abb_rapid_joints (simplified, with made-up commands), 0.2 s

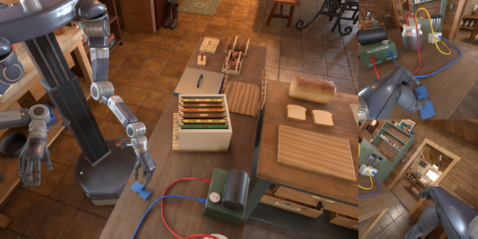R joints 75 71 -129 131 -19 -102 109, 410 -340 292, 44 -37 -82, 63 -53 57, 96, tips 15 -12 123, 21 106 124, 4 106 125, -13 107 122, -28 104 102. L joints -46 33 47 54 4 -36 10, 600 -65 82, 6 -56 -83, -99 -11 0, 24, tips 15 -19 125, 15 -74 125, 7 -44 75, -10 -40 66, -21 -39 59. Torso joints 703. Base. Camera 1060 -296 1065, -44 48 -76, 75 67 -1
T_ROB_R: MoveAbsJ [75.0,71.1,-129.3,130.9,-18.8,-102.1,109.1], v10, fine, tool0;
T_ROB_R: g_MoveTo 96.0;
T_ROB_R: Set_thumb [15.0,-12.1,123.1];
T_ROB_R: Set_index [21.1,105.7,124.2];
T_ROB_R: Set_middle [4.0,106.4,125.3];
T_ROB_R: Set_ring [-12.5,106.7,121.6];
T_ROB_R: Set_little [-28.1,104.4,102.2];
T_ROB_L: MoveAbsJ [-46.0,33.0,46.7,54.3,4.4,-35.8,10.2], v10, fine, tool0;
T_ROB_L: g_MoveTo 24.3;
T_ROB_L: Set_thumb [15.5,-19.5,124.6];
T_ROB_L: Set_index [15.3,-73.7,125.5];
T_ROB_L: Set_middle [6.5,-44.0,74.6];
T_ROB_L: Set_ring [-9.7,-39.9,66.1];
T_ROB_L: Set_little [-21.2,-38.7,59.4];
Set_torso [702.5];
Set_base [0.0,0.0,0.0];

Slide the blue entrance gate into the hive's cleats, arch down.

T_ROB_R: MoveAbsJ [75.0,71.1,-129.4,130.9,-18.8,-102.1,109.1], v10, fine, tool0;
T_ROB_R: Set_thumb [14.9,-12.0,123.1];
T_ROB_R: Set_index [21.1,105.6,124.3];
T_ROB_R: Set_ring [-12.6,106.7,121.6];
T_ROB_L: MoveAbsJ [-44.1,33.2,45.9,49.3,6.9,-31.8,7.3], v150, fine, tool0;
T_ROB_L: g_MoveTo 24.5;
T_ROB_L: Set_thumb [15.5,-19.3,124.6];
T_ROB_L: Set_index [15.3,-73.8,125.5];
T_ROB_L: Set_middle [6.5,-44.0,74.0];
T_ROB_L: Set_ring [-9.8,-39.8,66.0];
T_ROB_L: Set_little [-21.0,-38.8,59.0];
Set_base [-0.1,-0.1,0.0];
